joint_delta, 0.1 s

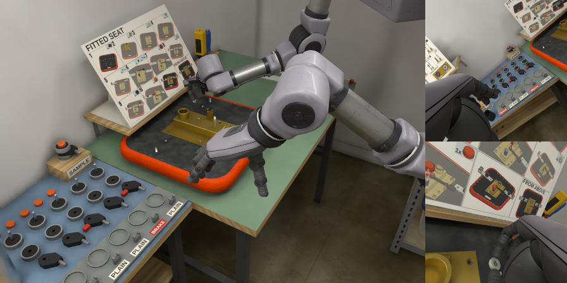R joints 2 4 72 -36 -70 93, 418 -411 100, 3 -2 -100, 15 -99 3, 6, tips 16 30 108, 22 59 109, 5 44 72, -11 40 64, -27 38 58. L joints 10 35 124 52 -89 -18, 475 325 399, 6 7 -100, -74 67 0, 96, tips 15 12 123, 26 -105 124, 5 -106 125, -16 -106 122, -40 -102 103. Torso joints 653. Base. Camera 608 823 893, -15 -77 -62, -98 22 -3

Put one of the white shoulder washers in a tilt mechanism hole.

R564495392488484579498t500501499i500499500m500500500r500500500l500500500 L499501500502501501500t500500500i500500500m500500500l500500500 B500500500
